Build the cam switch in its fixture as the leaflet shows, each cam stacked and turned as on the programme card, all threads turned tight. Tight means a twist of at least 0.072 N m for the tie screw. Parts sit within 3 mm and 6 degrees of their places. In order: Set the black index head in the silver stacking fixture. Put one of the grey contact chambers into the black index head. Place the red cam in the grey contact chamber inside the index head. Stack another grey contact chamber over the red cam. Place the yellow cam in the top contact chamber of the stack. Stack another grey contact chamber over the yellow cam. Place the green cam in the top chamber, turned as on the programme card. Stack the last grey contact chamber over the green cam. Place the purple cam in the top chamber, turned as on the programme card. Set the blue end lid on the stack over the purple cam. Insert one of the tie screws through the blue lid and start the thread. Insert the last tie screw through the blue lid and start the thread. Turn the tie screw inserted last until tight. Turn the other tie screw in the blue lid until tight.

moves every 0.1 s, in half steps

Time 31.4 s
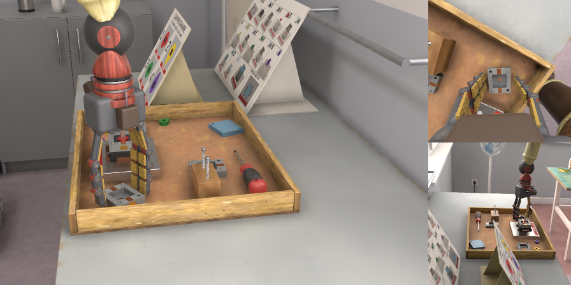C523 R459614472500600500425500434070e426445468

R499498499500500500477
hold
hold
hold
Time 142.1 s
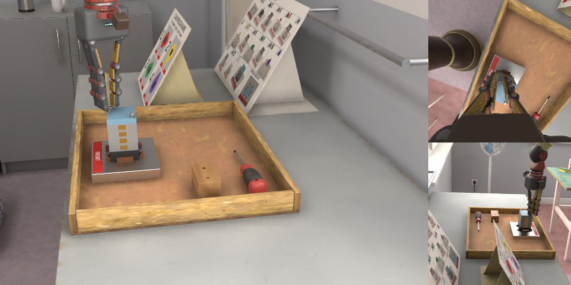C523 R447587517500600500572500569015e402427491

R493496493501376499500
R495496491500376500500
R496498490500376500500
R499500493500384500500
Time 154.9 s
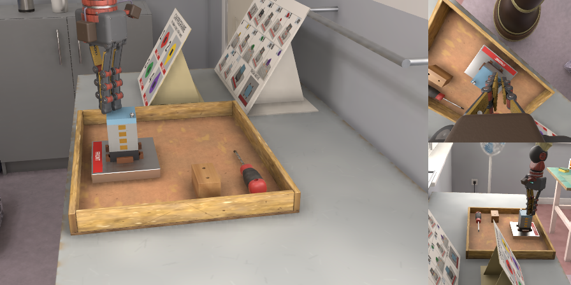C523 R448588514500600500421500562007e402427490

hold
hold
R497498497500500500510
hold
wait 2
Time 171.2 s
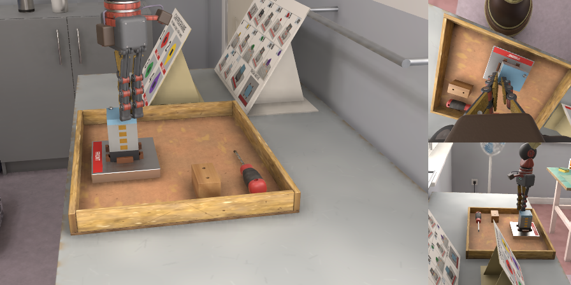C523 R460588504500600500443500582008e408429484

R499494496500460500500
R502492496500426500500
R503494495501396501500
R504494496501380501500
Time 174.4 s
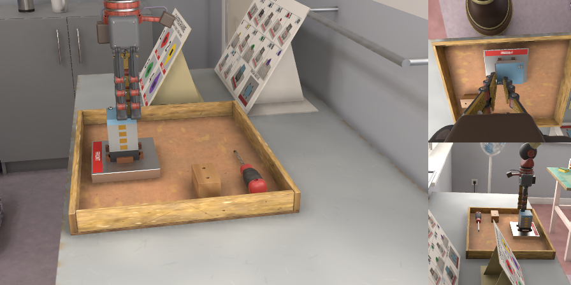C523 R459587505500600500481500598016e408429484

R499496499500508500500
R497498500501522499500
R497498500501540499500
R499496501500572500500
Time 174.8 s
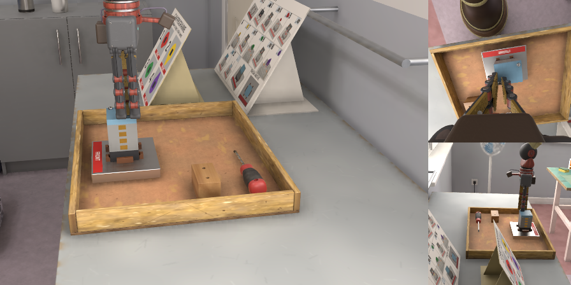C523 R459588505500600500496500600009e408429484

R500496503500602500500
R501496504500620500500
R501496504500626500500
R503496503500626500500
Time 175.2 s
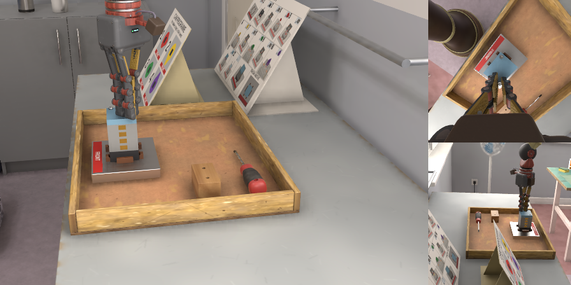C523 R460588506500600500568500573008e408429485

R504496502500624500500
R504496502500624500500
R504496499500624500500
R503496497500624500500
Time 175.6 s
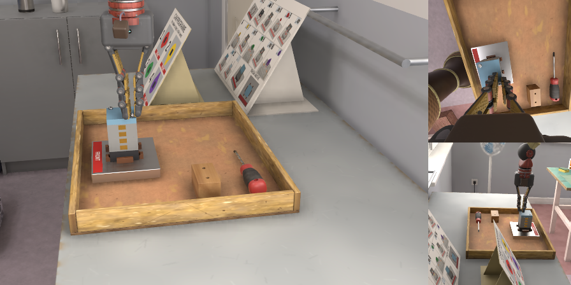C523 R461588506500600500600500495008e409430485

R504496496500624500500
R503496495500624500500
R502496493500626500500
R501496492500626500500
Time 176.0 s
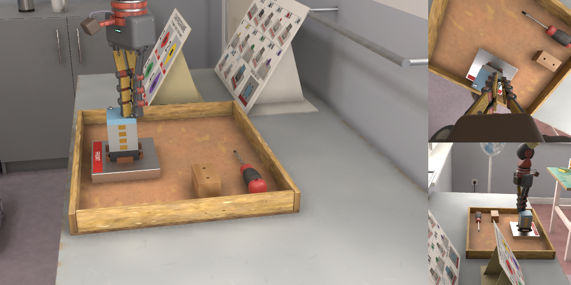C523 R462588506500600500560500420008e409430484

R501496492500624500500
R498496491500624500500
R498496491500624500500
R495496491500624500500
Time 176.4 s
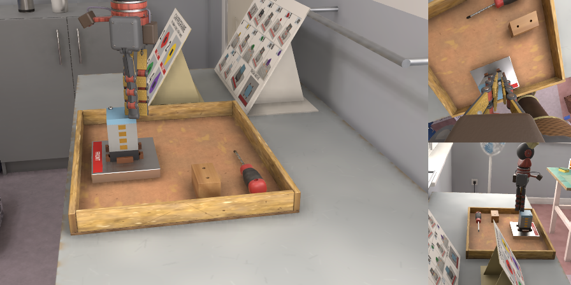C523 R462588504500600500476500403008e409430484

R493496493500624500500
R492496494500624500500
R493496495499626501500
R492496497500626500500
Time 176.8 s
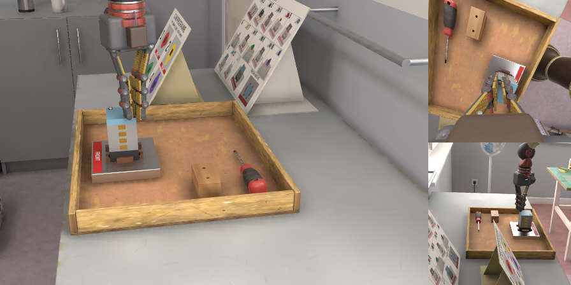C523 R461588503500600500410500456008e409429483

R492496497500624500500
R490496498500624500500
R492496499500624500500
R491496502500624500500
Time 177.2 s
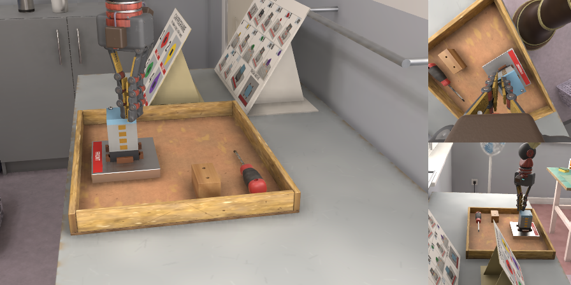C523 R460588503500600500409500541007e409429483

R493496504500618500500
R494496502500576500500
R497496500501532501500
hold
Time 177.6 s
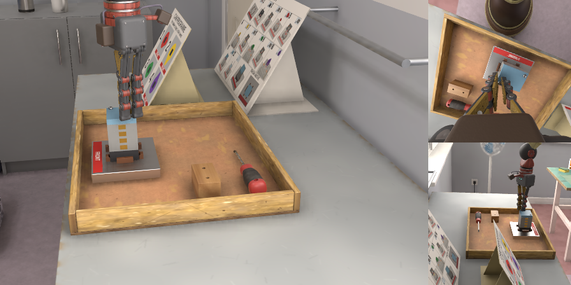C523 R459588504500600500444500583007e408429484

hold
R499496499501496499510
R499496499500492500508
R497494497500478500500
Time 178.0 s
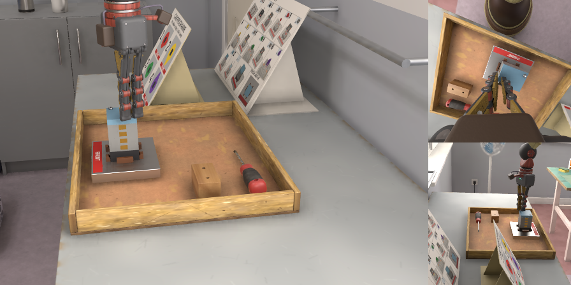C523 R460588504500600500443500582008e408429484

R499494496500460500500
R500494494500428500500
R503494495500396500500
R504494496501380499500
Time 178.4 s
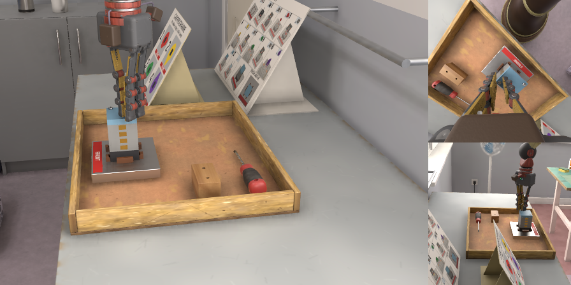C523 R460587504500600500412500547016e408429483

R504496496501376499500
R506496498500376500500
R504496499500376500500
R504496502500376500500
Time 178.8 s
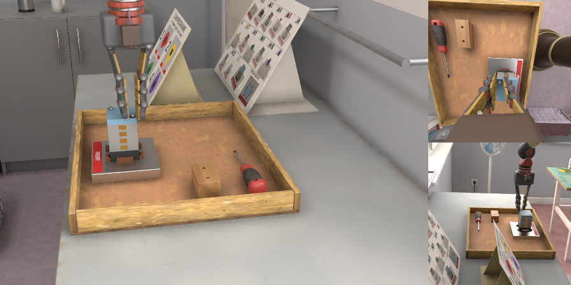C523 R462587503500600500407500462016e409429483

R503498503500374500500
R503498503500374500500
R500496503500376500500
R500496503500376500500
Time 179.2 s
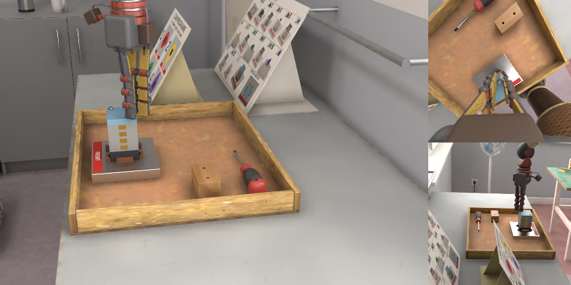C523 R462587504500600500470500405016e409429484

R498496504500376500500
R497496505500376500500
R497496505500376500500
R496496504500376500500
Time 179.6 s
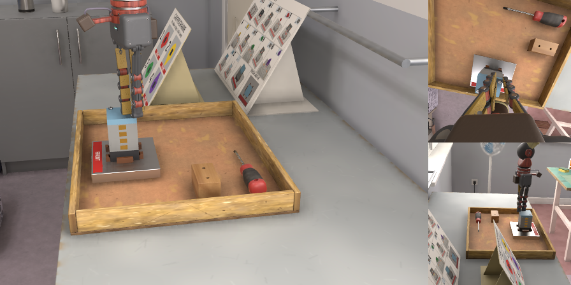C523 R462587506500600500554500416016e409430484

R493498501501376501500
R490496501501376501500
R492496499501376499500
R492496499501374499500
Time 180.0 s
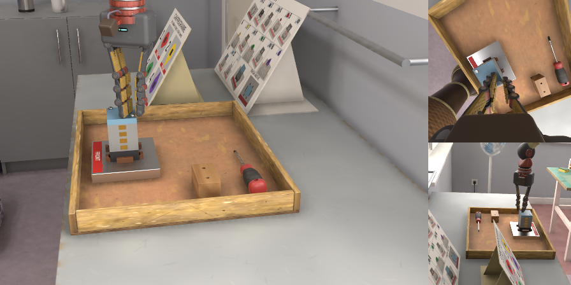C523 R461587506500600500599500488016e408429485

R490498498500374500500
R492498497500376500500
R492496494500376500500
R493496493501376499500
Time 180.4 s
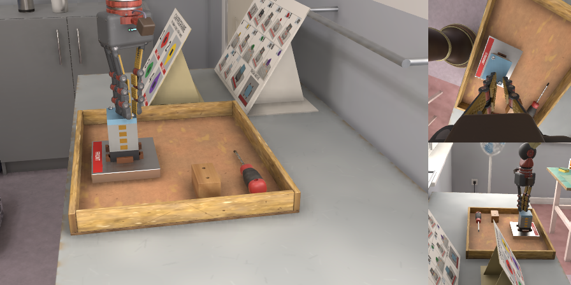C523 R460587506500600500573500569016e408429485

R495496491501376499500
R495498491500376500500
R498500491500384500500
R499500496500424500500
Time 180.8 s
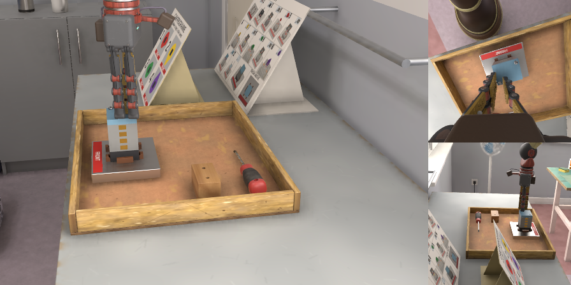C523 R459587505500600500495500600016e408429484

hold
R497496497500494500500
R497496497
hold
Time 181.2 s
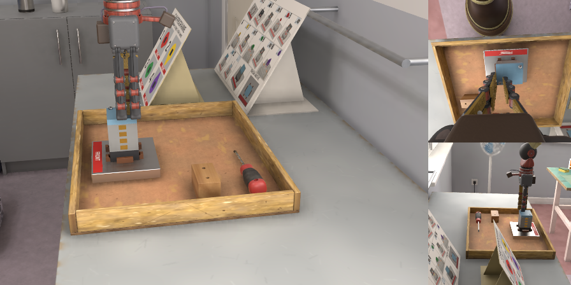C523 R459587505500600500481500598016e408429484

R499496499500502500484
R497498497500504500500
R497498497501508499500
R499498499501520499500
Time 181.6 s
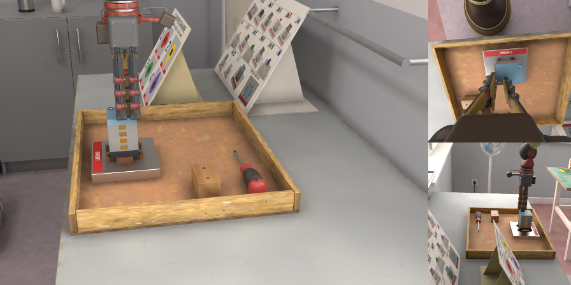C523 R459587505500600500486500599015e408429484

R497496500500538500500
R499496501499574501500
R498496504500604500500
R501496504500620500500
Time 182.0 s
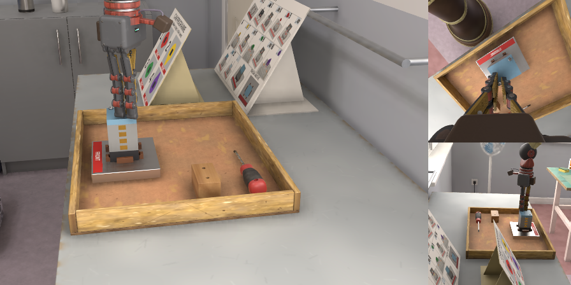C523 R459587505500600500541500591008e408429484

R503496503500624500500
R503496503500626500500
R504496502500624500500
R504496499500624500500
